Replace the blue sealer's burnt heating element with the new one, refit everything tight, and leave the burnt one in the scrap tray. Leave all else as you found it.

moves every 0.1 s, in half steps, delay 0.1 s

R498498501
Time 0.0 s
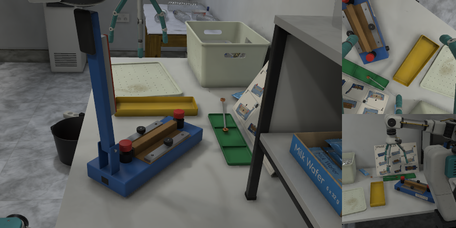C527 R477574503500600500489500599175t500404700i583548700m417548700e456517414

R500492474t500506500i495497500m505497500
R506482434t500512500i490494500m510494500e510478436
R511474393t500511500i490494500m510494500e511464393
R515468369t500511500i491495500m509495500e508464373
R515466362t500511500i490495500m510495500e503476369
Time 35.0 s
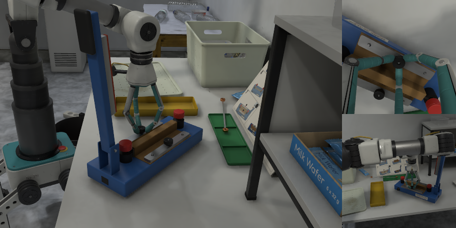C527 R481627470500600500554500584019t500484699i514508699m486508699e398518448

R498496501500350500500e508492501
R498496501499350498500
R500496503499350498500e508492501
R498496501499348498500
R500496503500348500500e508492501
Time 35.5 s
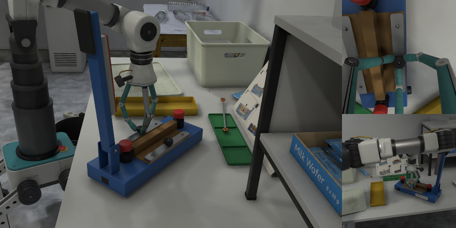C527 R481627470500600500456500590019t500484699i514508699m487508699e399515448

R498496501500348500500i482490493m516491494
R500496503500348500500e506494501
R498496501500348500500
R498496504500374500500
R498496504500416500500
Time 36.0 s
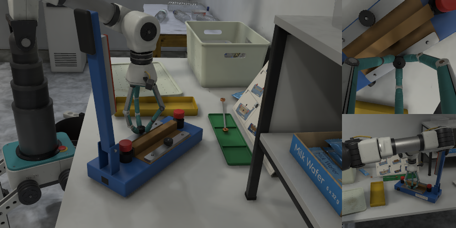C527 R481627470500600500400500509019t500484699i514509699m486508699e400513448

hold
hold
hold
hold
R497496503500504500500t500509497i487491495m513493495e499510498
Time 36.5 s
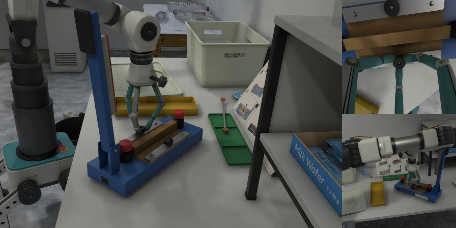C527 R481627470500600500404500473019t500485699i514509699m486508699e401511448

R497496503500516500500t500503499i496497499m504498499
R498496501500554500500t500499500i501500500m499500500
R498498501500594500500t500499500i501501500m499501500e499510498
R498498501500628500500t500498500m498500500
R498498501500642500500t500498500i500502500m498500500e496514498
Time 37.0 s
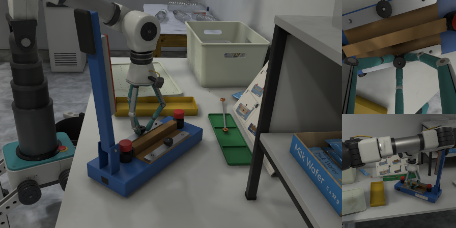C527 R481627470500600500400500494023t500483699i517509700m485510699e401512448

R498498501500648500500t500498500i501501499m498501500
R498496501500650500500e500516500
R498498501500650500500
R497498500500650500500t500499500i501501500m499500500e500518500
R498498501500650500500
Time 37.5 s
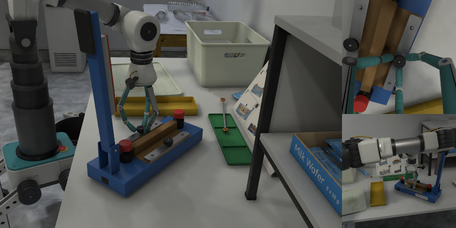C527 R481627470500600500439500580027t500480699i518511699m483510699e400514448

R497496503500650500500t500499500m499500500e496518498
R497496503500652500500m499501500
R497496503500652500500t500499500i501500500e500520500
R497498500500650500500
R498498501500650500500e500520500
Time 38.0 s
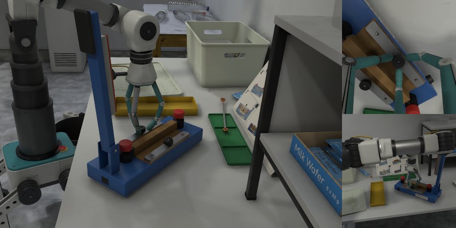C527 R481627470500600500536500593030t500479699i518511699m481511699e398517448

R498498501500650500500
R498498501500650500500e500522500
R498498501500650500500
R498498501502650499500e494520499
R498498501502650499500
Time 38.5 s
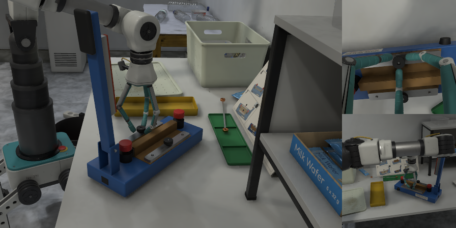C527 R480627470500600500598500519031t500478699i519511699m481511699e397520448

R498496501502650499500e494520499
R498496501500652500500
R498496501500652500500e501522502
R498498501500650500500
R498498501500650500500e498522501
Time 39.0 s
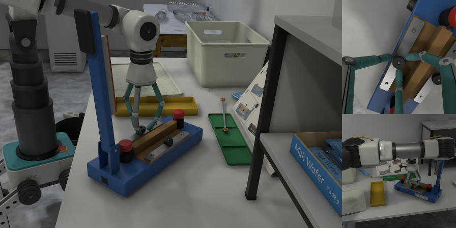C527 R481627470500600500568500426031t500478699i519511699m481511699e396523448

R498498501500650500500
R497498503500650500500e496526501
R498498501500650500500
R498498501500644500500e496526501
R498498501500606500500
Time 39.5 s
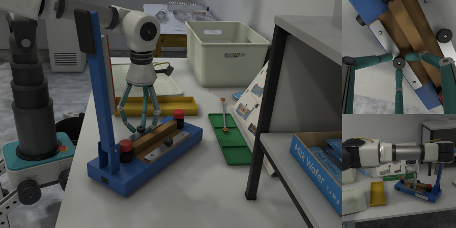C527 R481627470500600500473500404031t500478699i519511699m481511699e395527448

hold
hold
R498496501500508500500
hold
hold
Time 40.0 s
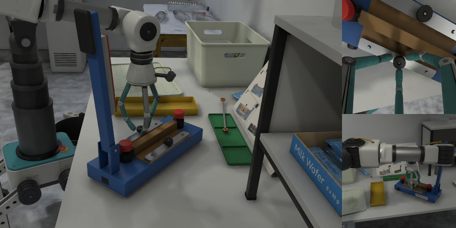C527 R481627470500600500433500426031t500478699i519511699m481511699e394529448

R498498501
Rt500503500i497498500m504497500
hold
Rt500503500i497498500m504498500
Rt500503500i497498500m504498500
Rt500503501i497498501m500501500
